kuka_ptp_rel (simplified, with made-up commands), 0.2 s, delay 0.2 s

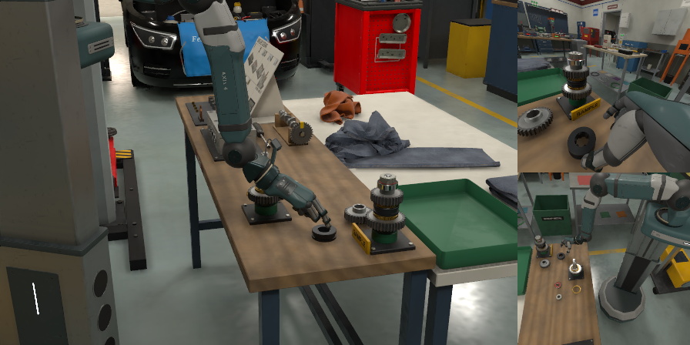R joints 87 88 85 -42 48, 123 -580 66, 47 -31 -83, -56 -83 0, 49, tips 15 3 125, 15 91 126, 6 44 74. Torso joints 974. Base. Camera -1202 -833 698, 90 26 -36, 27 -96 -2

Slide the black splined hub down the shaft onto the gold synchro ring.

PTP_REL {A1 -0.72, A2 2.60, A3 -4.00, A4 1.38, A5 0.04}
GRIP(49.4)
